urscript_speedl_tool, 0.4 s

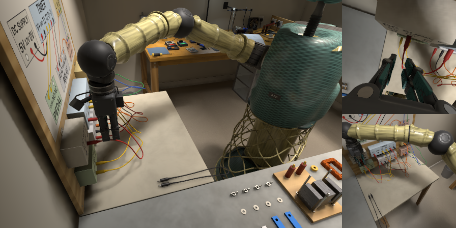R -175 420 458, -2 100 0, -28 0 96, 25. Base. Camera 676, 2 61 80, 100 -3 0

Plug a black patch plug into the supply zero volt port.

speedl(in_tool([-0.239, -0.036, 0.056, 0.00, -0.01, -0.02]), a=5)
rq_move(199)
set_base([0.000, 0.000, 0.000])
